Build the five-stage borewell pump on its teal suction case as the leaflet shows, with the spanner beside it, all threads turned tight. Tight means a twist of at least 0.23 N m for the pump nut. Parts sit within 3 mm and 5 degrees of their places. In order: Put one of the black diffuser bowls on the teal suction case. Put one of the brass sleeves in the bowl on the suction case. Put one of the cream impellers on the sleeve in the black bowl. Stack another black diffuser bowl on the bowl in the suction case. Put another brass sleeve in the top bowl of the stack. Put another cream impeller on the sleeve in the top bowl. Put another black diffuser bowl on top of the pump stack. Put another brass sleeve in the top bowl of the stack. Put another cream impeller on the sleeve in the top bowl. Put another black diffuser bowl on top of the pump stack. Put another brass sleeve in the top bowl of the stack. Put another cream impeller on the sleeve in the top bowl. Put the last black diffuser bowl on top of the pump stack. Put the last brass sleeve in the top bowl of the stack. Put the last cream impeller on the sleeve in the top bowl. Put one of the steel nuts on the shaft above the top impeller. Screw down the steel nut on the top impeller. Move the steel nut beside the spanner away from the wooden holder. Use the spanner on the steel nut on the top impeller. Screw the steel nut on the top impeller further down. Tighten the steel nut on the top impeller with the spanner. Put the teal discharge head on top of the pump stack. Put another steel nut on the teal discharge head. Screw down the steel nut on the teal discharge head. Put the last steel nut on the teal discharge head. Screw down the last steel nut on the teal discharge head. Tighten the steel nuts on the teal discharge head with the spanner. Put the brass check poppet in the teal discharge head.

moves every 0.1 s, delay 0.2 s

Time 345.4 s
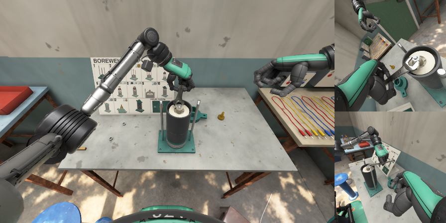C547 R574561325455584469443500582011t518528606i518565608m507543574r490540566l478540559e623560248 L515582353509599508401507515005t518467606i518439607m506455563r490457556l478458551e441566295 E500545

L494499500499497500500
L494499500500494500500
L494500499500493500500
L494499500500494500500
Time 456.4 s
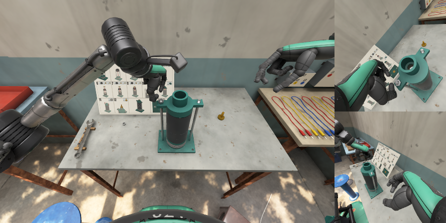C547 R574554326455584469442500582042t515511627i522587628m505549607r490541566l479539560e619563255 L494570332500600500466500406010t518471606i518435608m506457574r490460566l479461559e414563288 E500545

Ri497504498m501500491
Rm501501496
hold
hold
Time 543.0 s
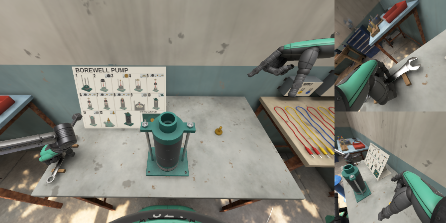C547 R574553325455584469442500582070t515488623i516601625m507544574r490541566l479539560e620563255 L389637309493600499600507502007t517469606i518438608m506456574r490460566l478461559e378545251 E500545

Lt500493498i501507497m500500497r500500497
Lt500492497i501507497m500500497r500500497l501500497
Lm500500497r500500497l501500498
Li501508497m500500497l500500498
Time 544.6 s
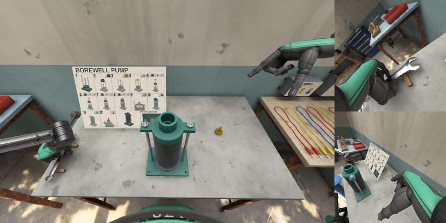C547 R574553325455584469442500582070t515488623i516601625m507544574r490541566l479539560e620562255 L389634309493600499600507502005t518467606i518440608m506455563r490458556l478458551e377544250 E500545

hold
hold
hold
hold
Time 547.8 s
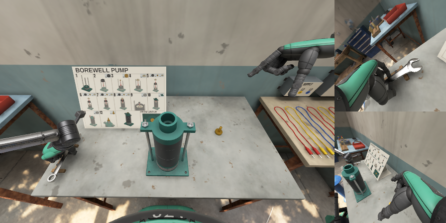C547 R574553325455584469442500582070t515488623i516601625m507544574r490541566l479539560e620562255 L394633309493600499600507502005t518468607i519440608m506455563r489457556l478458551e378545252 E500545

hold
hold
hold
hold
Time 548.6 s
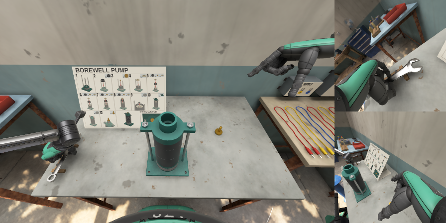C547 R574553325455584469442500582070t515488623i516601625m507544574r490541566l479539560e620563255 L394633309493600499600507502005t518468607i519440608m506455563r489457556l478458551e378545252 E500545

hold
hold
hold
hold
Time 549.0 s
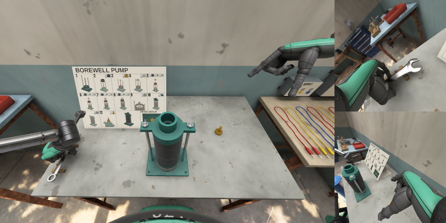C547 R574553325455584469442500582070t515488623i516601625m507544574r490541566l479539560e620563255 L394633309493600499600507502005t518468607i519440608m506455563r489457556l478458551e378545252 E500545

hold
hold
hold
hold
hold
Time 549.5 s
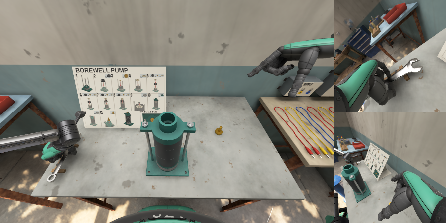C547 R574553325455584469442500582070t515488623i516601625m507544574r490541566l479539560e620563255 L394633309493600499600507502005t518468607i519440608m506455563r489457556l478458551e378545252 E500545

hold
hold
hold
hold
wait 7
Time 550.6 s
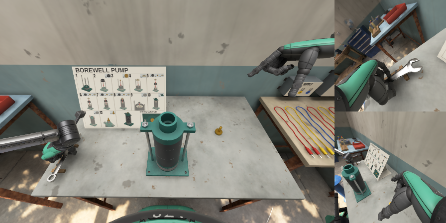C547 R574553325455584469442500582070t515488623i516601625m507544574r490541566l479539560e620563255 L394633309493600499600507502005t518468607i519440608m506455563r489457556l478458551e378545252 E500545

hold
hold
hold
hold
Lt502495497
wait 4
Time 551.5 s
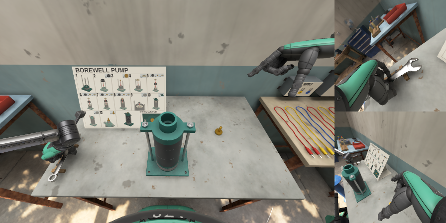C547 R574553325455584469442500582070t515488623i516601625m507544574r490541566l479539560e620563255 L394633309493600499600507502005t519468607i519440608m506455563r489457556l478458551e378545252 E500545

hold
hold
hold
L501491501t500494497
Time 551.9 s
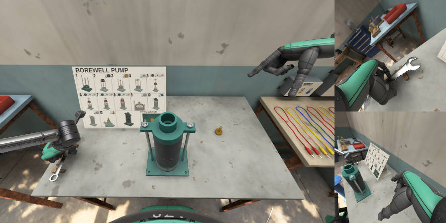C547 R574553325455584469442500582070t515488623i516601625m507544574r490541566l479539560e620563255 L394633309493600499600507502005t519468607i519440608m506455563r489457556l478458551e378545252 E500545

L502482502500501500500i500507496
L507472506500506500500
L512467510500511500500
L519460516500516500500
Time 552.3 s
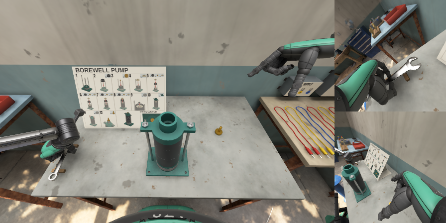C547 R574553325455584469442500582070t515488623i516601625m507544574r490541566l479539560e620562255 L395629309493600500600507501005t519468607i518440608m506455563r489457556l478458551e377543250 E500545

L522455518500519500500
L524452520500521500500
L524451520500521500500
L524452520500520500500
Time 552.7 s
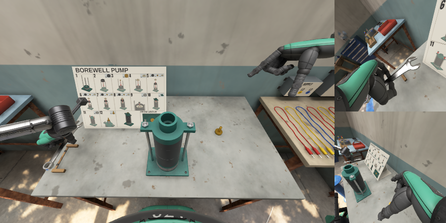C547 R574553325455584469442500582070t515488623i516601625m507544574r490541566l479539560e620562255 L401614315493600501598507481005t519468607i518440608m506455563r489457556l478458551e376541249 E500545

L524453520500520500500
L526456519500521499500e502490507
L528458519500521499500e503489510
L529460517500520500500e504488513
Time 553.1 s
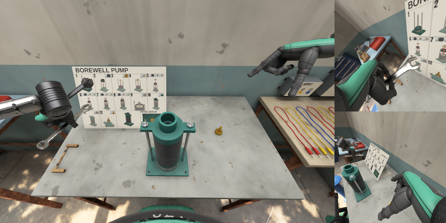C547 R574553325455584469442500582070t515488623i516601625m507544574r490541566l479539560e620562255 L411595323493600503588507454005t519468607i518440608m506455563r489457556l478458551e377537250 E500545

L531462517500520500500e505490515
L533463516500520500500e506492516
L536464517500520499500e509492520
L538467515500520500500e509491521
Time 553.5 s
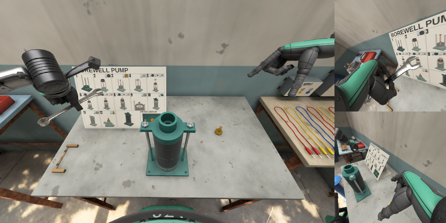C547 R574553325455584469442500582070t515488623i516601625m507544574r490541566l479539560e620563255 L423579330494600504571507430005t519468607i518440608m506455563r489457556l478458551e378533255 E500545

L541469515501521500500e512490523
L543471514501521500500
L545473514500520499500
L544478511500520499500t499493497
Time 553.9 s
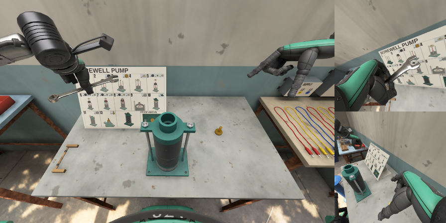C547 R574553325455584469442500582070t515488623i516601625m507544574r490541566l479539560e620562255 L440563338496600506545507411005t519468607i518440608m506455563r489457556l478458551e384528267 E500545

L544482509500520500500
L542485506501520500500
L541489504500520500500e514493517
L538493502500520499500e512495513
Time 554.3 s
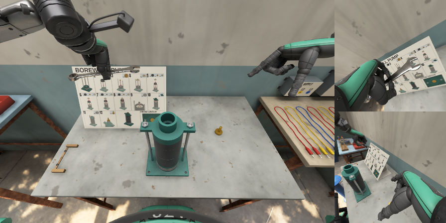C547 R574553325455584469442500582070t515488623i516601625m507544574r490541566l479539560e620562255 L456556342497600506522507403005t518468607i518440608m506455563r489457556l478458551e389526274 E500545

L535496500500521499500e510498510
L531501498500521499500e507504508
L528503496500520499500e506502506
L526507494500520499500
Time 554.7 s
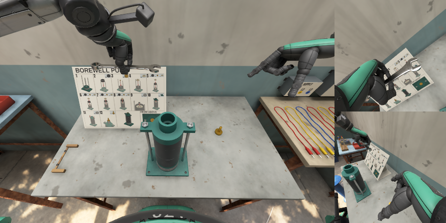C547 R574553325455584469442500582070t515488623i516601625m507544574r490541566l479539560e620563255 L474553343499600507489506401005t518468607i518440608m506455563r489457556l478458551e395525281 E500545

L525508493500520499500
L524512491500521499500
L523514490500521499500
L522516489500520499500
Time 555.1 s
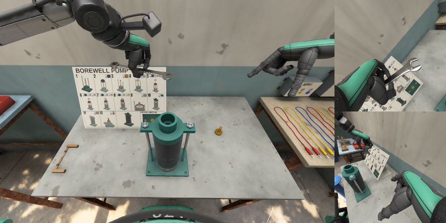C547 R574553326455584469442500582070t515488623i516601625m507544574r490541566l479539560e620563255 L483556341501600506465506407005t518468607i518440608m506455563r489457556l478458551e397526283 E500545

L522516488499520499500
L522517488499520499500
L522517488500520498500
L521517488500520499500
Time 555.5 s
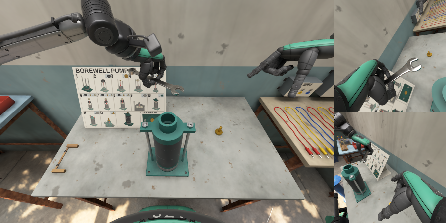C547 R574553326455584469442500582070t515488623i516601625m507544574r490541566l479539560e620563255 L494563336504600505437506423005t518468607i518440608m506455563r489457556l478458551e399532285 E500545

L519516489500519499500
L515515490499514499500e505506504
L509513491500507499500
L504509493500502500500
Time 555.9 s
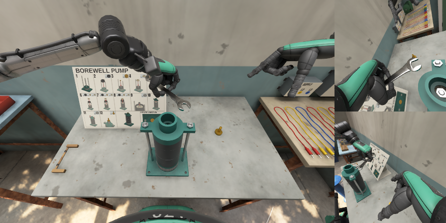C547 R574553326455584469442500582070t515488623i516601625m507544574r490541566l479539560e620563255 L503570332506600504418507443005t518468607i518440608m506455563r489457556l478458551e401536287 E500545

L502506495
L501503498
hold
L500500499
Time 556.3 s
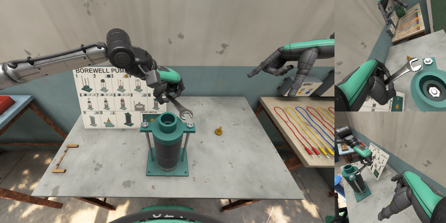C547 R574553326455584469442500582070t515488623i516601625m507544574r490541566l479539560e620563255 L504573329506600503416507446005t518468607i518440608m506455563r489457556l478458551e402536287 E500545

hold
hold
hold
hold
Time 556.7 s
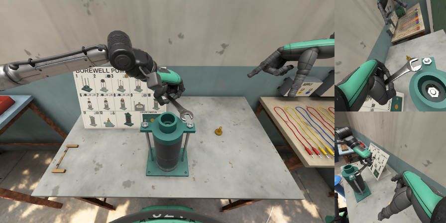C547 R574553326455584469442500582070t515488623i516601625m507544574r490541566l479539560e620563255 L505574329506600503416507446005t518468607i518440608m506455563r489457556l478458551e401537287 E500545

hold
hold
hold
L500499500
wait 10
Lt500493496i501507497
L500500499499500499500
L499502497t501493496
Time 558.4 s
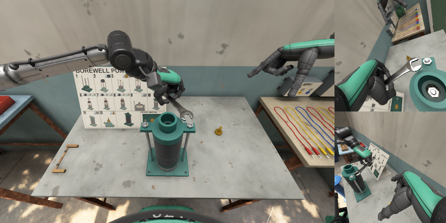C547 R574553326455584469442500582070t515488623i516601625m507544574r490541566l479539560e620563255 L505574329506600503416507446005t518468607i518440608m506455563r489457556l478458551e402537287 E500545

L499503496498500498500
L499503496498500498500
L500502497498500499500
L500501496
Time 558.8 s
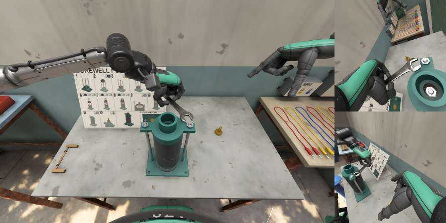C547 R574553326455584469442500582070t515488623i516601625m507544574r490541566l479539560e620563255 L504575328508600501416507446005t518467606i518440608m506455563r489457556l478458551e401537286 E500545

L501500496
L501500496
L502500496
L501499495
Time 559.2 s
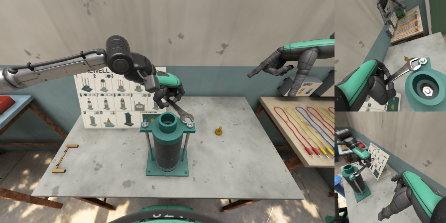C547 R574553326455584469442500582070t515488623i516601625m507544574r490541566l479539560e620563255 L505575327509600500417507445005t518467606i518440608m506455563r489457556l478458551e400538286 E500545

L501499495
L501499496
L500499500
hold
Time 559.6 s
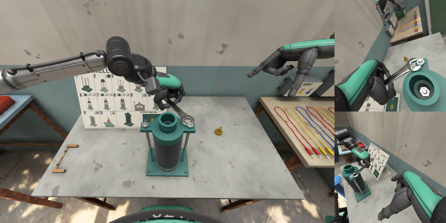C547 R574553326455584469442500582070t515488623i516601625m507544574r490541566l479539560e620563255 L505576325509600500417507445005t517467606i518440608m506455563r489457556l478458551e400538286 E500545

hold
hold
Li502508496
hold
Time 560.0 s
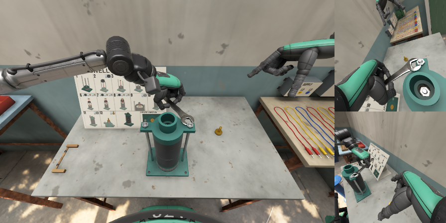C547 R574553326455584469442500582070t515488623i516601625m507544574r490541566l479539560e620563255 L505575325509600500416507445005t518467606i518440608m506455563r489457556l478458551e400538286 E500545

hold
L501500500500501500500
L503500501500502500500
L505499502500503500500
L505499503500503500500
L505499503500504500500
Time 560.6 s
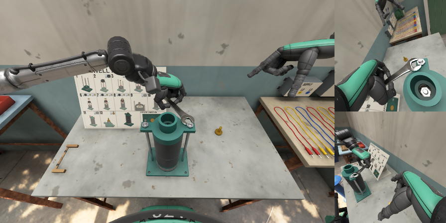C547 R574553326455584469442500582070t515488623i516601625m507544574r490541566l479539560e620563255 L506576326509600500415507447005t518467606i519440608m506455563r489457556l478458551e401538287 E500545

L505499502500504500500
L505499502500504499500
L505499502500505499500
L505499502500506500500
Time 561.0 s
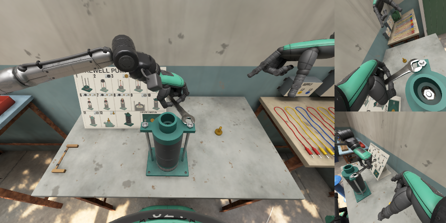C547 R574553326455584469442500582070t515488623i516601625m507544574r490541566l479539560e620563255 L508576327508600499413507452005t518467606i519440608m506455563r489457556l478458551e403539288 E500545

L505499502500506500500
L505499501500506500500
L506499501500506500500
L506499501500506500500
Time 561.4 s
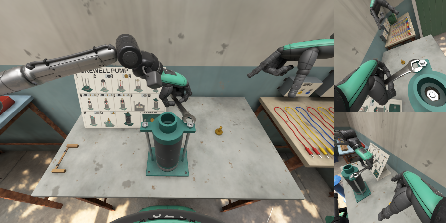C547 R574553326455584469442500582070t515488623i516601625m507544574r490541566l479539560e620563255 L510576328509600498409507460005t518467606i519440608m506455563r489457556l478458551e405539290 E500545

L506500501500506500500
L505500501500506500500
L505500500500506500500
L505499499500506500500
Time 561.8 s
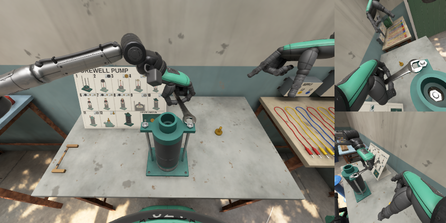C547 R574553326455584469442500582070t515488623i516601625m507544574r490541566l479539560e620563255 L512576329508600497406507468005t517467606i519440608m506455563r489457556l478458551e408540291 E500545

L505499499500506500500
L505499498500506500500
L505499498501507500500
L504499498501507500500
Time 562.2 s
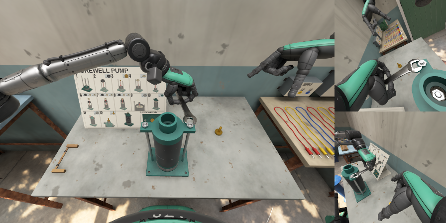C547 R574553326455584469442500582070t515488623i516601625m507544574r490541566l479539560e620563255 L514576328508600496403507476005t517467606i519440608m506455563r489457556l478458551e411541293 E500545

L504499498500507500500
L504499498500506500500
L504499499500506500500
L504499499500506500500
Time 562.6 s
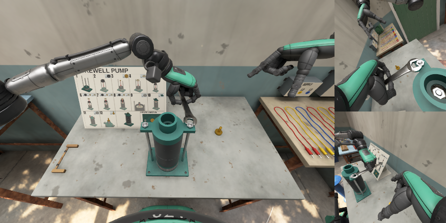C547 R574553326455584469442500582070t515488623i516601625m507544574r490541566l479539560e620563255 L516576328508600496401507485005t518467606i519440608m506455563r489457556l478458551e413542294 E500545

L504500499500507500500
L504500499500507500500t501494498i501509495
L505499498500507499500e506499503
L504499497500505500500
